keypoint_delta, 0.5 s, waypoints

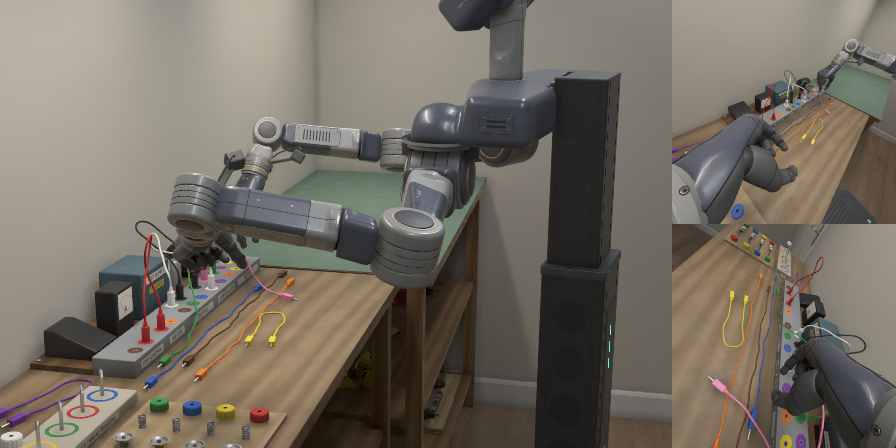R -189 550 2120, 7 100 2, -55 5 -83, 14, tips 14 27 124, 15 68 126, 6 44 73, -10 40 65, -21 39 60. L -170 439 1563, 49 71 51, 72 0 -70, 14, tips 15 -26 124, 15 -67 125, 7 -44 74, -10 -40 66, -21 -39 59. Base. Camera 681, 0 24 97, 100 0 0

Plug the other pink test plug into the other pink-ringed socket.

R522559541581469413566466414t500500500i500499500m500500500r500500501l500500500 L500500500496500503503500497t500499500i500500500m500500499r500500499l501500499 B500500500
